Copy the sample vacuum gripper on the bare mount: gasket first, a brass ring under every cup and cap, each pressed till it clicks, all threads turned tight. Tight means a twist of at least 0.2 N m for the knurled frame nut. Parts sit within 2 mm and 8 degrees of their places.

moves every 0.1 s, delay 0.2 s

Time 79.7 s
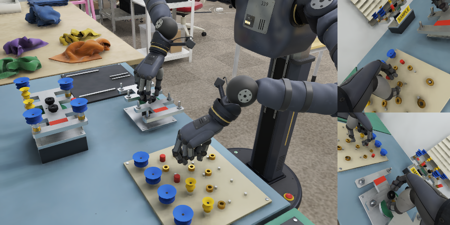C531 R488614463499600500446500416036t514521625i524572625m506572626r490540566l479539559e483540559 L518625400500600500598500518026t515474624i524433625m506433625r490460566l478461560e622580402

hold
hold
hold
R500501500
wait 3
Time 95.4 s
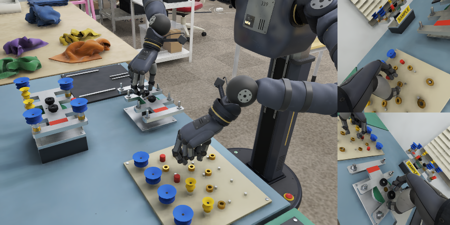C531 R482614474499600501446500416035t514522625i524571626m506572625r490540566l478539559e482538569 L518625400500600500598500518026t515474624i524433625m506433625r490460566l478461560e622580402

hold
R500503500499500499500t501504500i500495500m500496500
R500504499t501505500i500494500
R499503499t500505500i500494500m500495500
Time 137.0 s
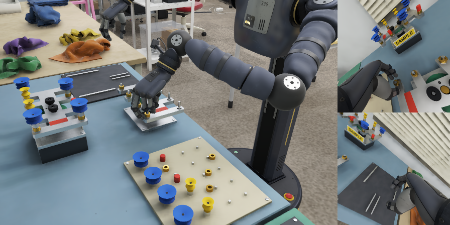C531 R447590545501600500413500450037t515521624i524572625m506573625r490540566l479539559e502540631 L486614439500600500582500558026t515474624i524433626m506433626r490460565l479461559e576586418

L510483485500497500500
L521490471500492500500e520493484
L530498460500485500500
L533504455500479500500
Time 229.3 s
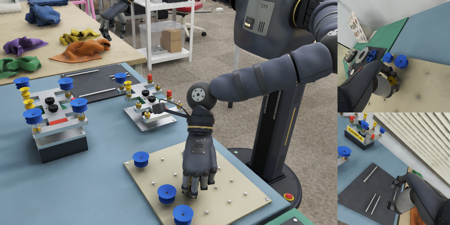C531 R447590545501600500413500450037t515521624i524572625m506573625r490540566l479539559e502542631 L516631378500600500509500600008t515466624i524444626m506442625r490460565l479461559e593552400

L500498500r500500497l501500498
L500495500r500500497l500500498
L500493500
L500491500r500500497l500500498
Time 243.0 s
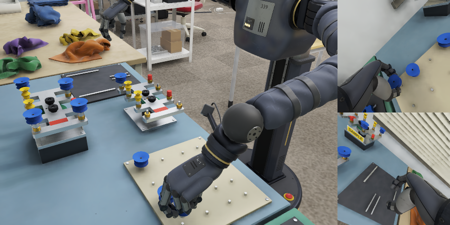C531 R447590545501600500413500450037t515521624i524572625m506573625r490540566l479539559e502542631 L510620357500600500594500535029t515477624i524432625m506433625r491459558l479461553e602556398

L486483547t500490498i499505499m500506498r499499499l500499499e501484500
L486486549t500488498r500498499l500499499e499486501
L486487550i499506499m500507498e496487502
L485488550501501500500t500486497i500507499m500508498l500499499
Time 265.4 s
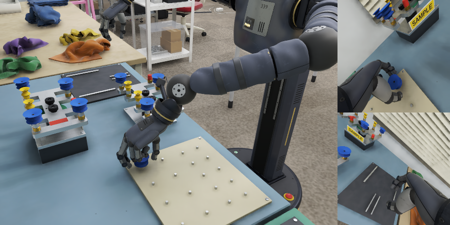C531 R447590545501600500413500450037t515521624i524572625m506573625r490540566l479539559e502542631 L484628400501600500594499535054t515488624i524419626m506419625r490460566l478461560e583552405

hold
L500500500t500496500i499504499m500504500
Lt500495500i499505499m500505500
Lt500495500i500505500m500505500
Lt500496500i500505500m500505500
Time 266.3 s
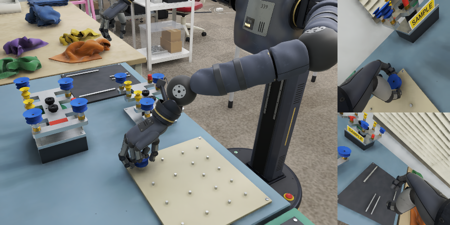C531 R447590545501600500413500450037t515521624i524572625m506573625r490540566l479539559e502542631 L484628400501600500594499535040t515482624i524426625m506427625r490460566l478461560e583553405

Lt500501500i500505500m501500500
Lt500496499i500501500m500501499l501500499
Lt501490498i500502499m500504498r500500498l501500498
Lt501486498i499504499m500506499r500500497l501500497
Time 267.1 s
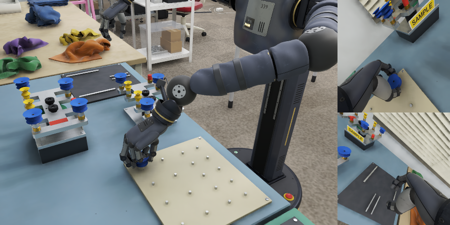C531 R447590545501600500413500450037t515521624i524572625m506573625r490540566l479539559e502542631 L484628400501600500594499535032t515477624i524430625m507430625r490460563l479460557e583553405

L501491500t500489498i500506499m499506498r500500497l500500498e501492500
L501486501l500500498
L502480505t501489498m500506498r500499498l500499498
L507474515m500506498r500499498l500499498
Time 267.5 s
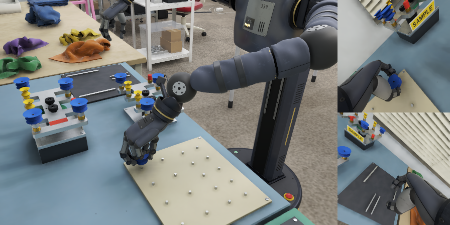C531 R447590545501600500413500450037t515521624i524572625m506573625r490540566l479539559e502542631 L484626400501600500594499535030t515476624i524432625m506432625r490460560l479460554e583551404

L513472527t501489498i499505499
L517474536t501488497i499506499m500507498r499499499l500499499
L519477541500500500500t501487497l500499499e513483497
L521480543r500498499e509483499
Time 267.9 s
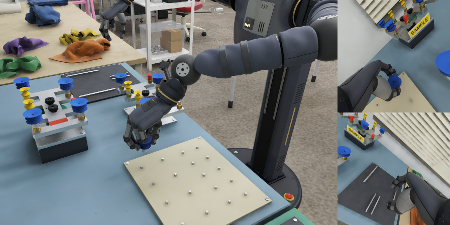C531 R447590545501600500413500450037t515521624i524572625m506573625r490540566l479539559e502542631 L487615406500600500594500535028t515476624i524432625m506432625r490459557l479459552e587545403

L521482544i499506498
L521484544
L521485545
L522487545e497487504
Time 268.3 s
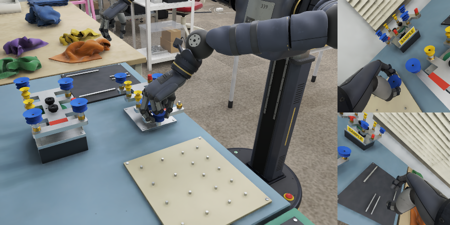C531 R447590545501600500413500450037t515521624i524572625m506573625r490540566l479539559e502542631 L496606425500600500594500535027t515475624i523433625m507433625r490458556l478458551e592539402

L521489544500500500500
L518495539
L515501532
L509508520
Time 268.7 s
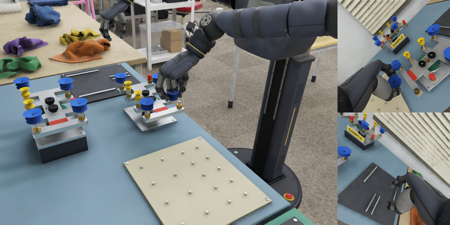C531 R447590545501600500413500450037t515521624i524572625m506573625r490540566l479539559e502542631 L506600444499600500594501535026t515475624i523433625m507433625r490457556l478458551e591534403

L504512508
L501509502
hold
L500500500
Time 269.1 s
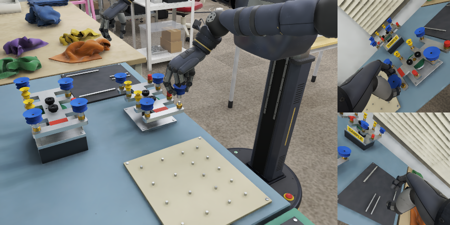C531 R447590545501600500413500450037t515521624i524572625m506573625r490540566l479539559e502542631 L510603453499600500594501535027t515475624i523433625m507433625r490457556l478458551e588535404

hold
hold
L501501500
L501503499
L501505499
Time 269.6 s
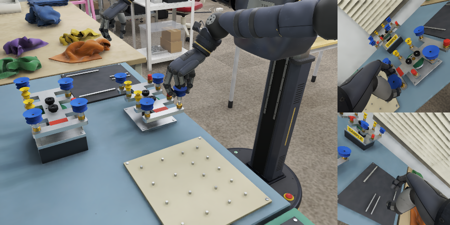C531 R447590545501600500413500450037t515521624i524572625m506573625r490540566l479539559e502542631 L510604453500600500594500535031t515478624i524432625m506432625r490457556l478458551e588535404

L500505499
L500505500
L500505500
L500504500
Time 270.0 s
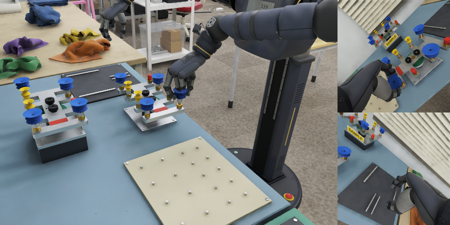C531 R447590545501600500413500450037t515521624i524572625m506573625r490540566l479539559e502542631 L510606453500600500594500535032t515478624i524431625m506432625r490457556l478458551e588536404

hold
hold
hold
L500502500t500492499i500503500m500504499
L500504500t500499500i500501500m500501500
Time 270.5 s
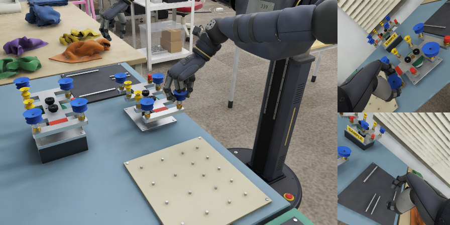C531 R447590545501600500413500450037t515521624i524572625m506573625r490540566l479539559e502542631 L510607453500600500594500535032t515478625i524431625m506431625r490457556l478458551e587537404

Lt500501500i500499500m500499500
Lt500503500i500497500m500497500
Lt500504500i500496500m500496500
L501499500t500507500i500492500m500491500r500501502l500501501
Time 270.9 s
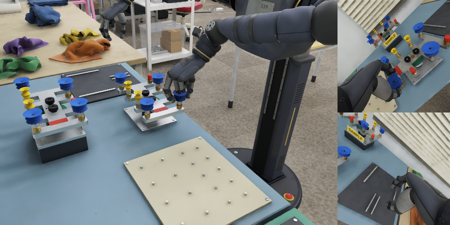C531 R447590545501600500413500450037t515521624i524572625m506573625r490540566l479539559e502542631 L510608453500600500594500535035t515480625i524430625m506430626r490457556l478458551e587538404

L501497500t500507500i500491500m500490500r500503503l501503503
L500495500r500502506l500502505
L500488500t500502500r500501504l500501503e502490501
L501481501r500500503l500500502
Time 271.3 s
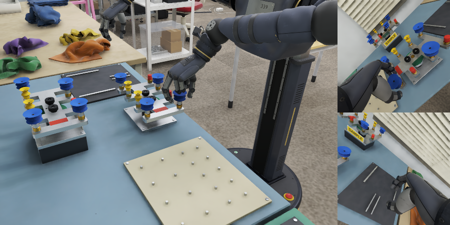C531 R447590545501600500413500450037t515521624i524572625m506573625r490540566l479539559e502542631 L510608453500600500594500535052t515487625i524421625m506420626r490460559l479461553e587538404

L509481504r500500502l501500502
L517487507r500500502
L518496507r500500502l500500502
L515505506t500499500r500500502l500500502
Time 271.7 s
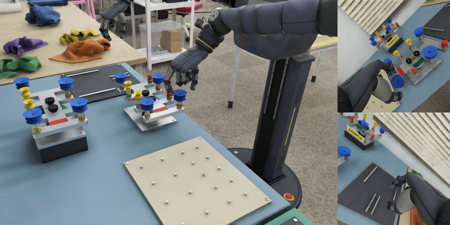C531 R447590545501600500413500450037t515521624i524572625m506573625r490540566l479539559e502542631 L513601454500600500594500535055t515488625i524419625m506418626r490460563l479461557e589534404

L508508504
L503508501r500500502l500500501
L501508500l500500501
L501509500i499500500
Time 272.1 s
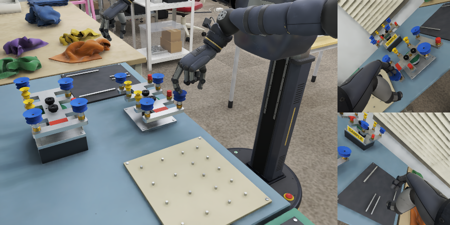C531 R447590545501600500413500450037t515521624i524572625m506573625r490540566l479539559e502542631 L518602456499600500594501535054t515488625i524419625m506419625r491460565l479461559e591534403

L501511500
L501513500
L501514499m500500501e497502501
L502514499i500499501
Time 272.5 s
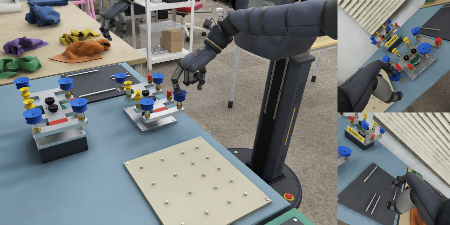C531 R447590545500600500413500450037t515521624i524572625m506573625r490540566l479539559e502542631 L518602456497600499594503535054t515488625i524419625m506419625r491460566l478461560e591535403

L502515499
hold
Li500498501m501499502
hold
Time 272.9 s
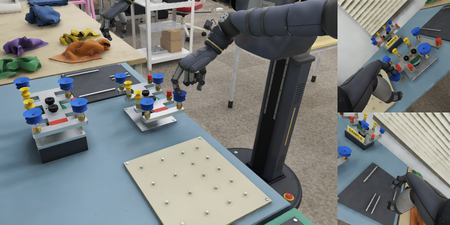C531 R447590545500600500413500450037t515521624i524572625m506573625r490540566l479539559e502542631 L518603456495600499594505535053t515488625i524420625m506419625r491460566l478461560e591535403

Lm501498502
hold
L501512499
L501498497501500497500
L501483493500500500500i499498500
L501474477500498500500
L505476463500495498500i500501500m500501499e533490493
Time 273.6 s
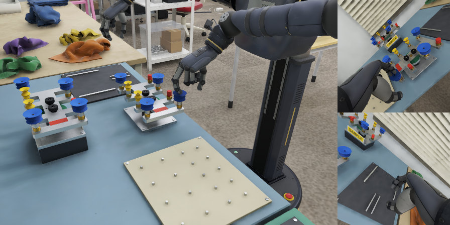C531 R447590545500600500413500450037t515521624i524572625m506573625r490540566l479539559e502542631 L518602456496600499594504535054t515488625i524418626m507418626r491460566l478461560e592535403

L506482453501493498500i501501500e535494494
L505488450501492498500
L504492454501492498500m500501500
L504495461501494498500
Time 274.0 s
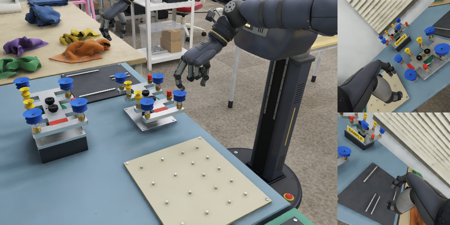C531 R447590545500600500413500450037t515521624i524572625m506573625r490540566l479539559e502542631 L519592442497600499591503541054t515488625i524418626m507418626r491460566l478461560e605531400

L503496470500496498500
L502497479499497499500
L501498490
hold
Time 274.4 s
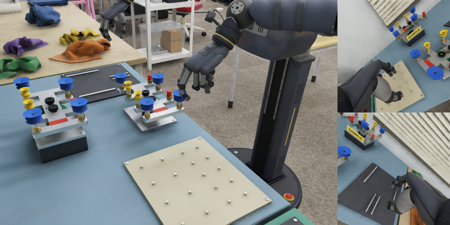C531 R447590545501600500413500450037t515521624i524572625m506573625r490540566l479539559e502542631 L521590424500600500587500549053t515487625i524419626m507419626r491460566l478461560e614534398

L500500500
hold
hold
hold
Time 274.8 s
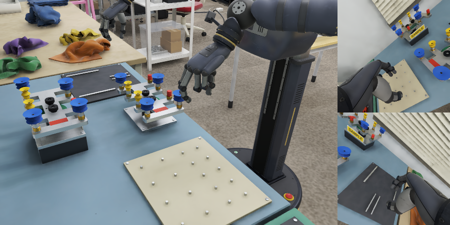C531 R447590545501600500413500450037t515521624i524572625m506573625r490540566l479539559e502542631 L521589422500600499587500550053t515487625i524419626m507419626r491460566l478461560e615534398

hold
hold
hold
hold
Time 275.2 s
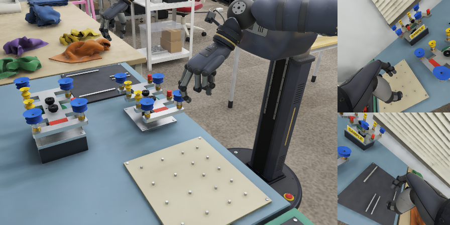C531 R447590545501600500413500450037t515521624i524572625m506573625r490540566l479539559e502542631 L521589422500600499587500550053t515487625i524419626m507419626r491460566l478461560e615534398

hold
hold
hold
hold
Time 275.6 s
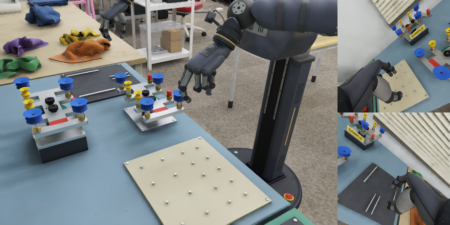C531 R447590545501600500413500450037t515521624i524572625m506573625r490540566l479539559e502542631 L521589422500600499587500550053t515487625i524419626m507419626r491460566l478461560e615534398

done
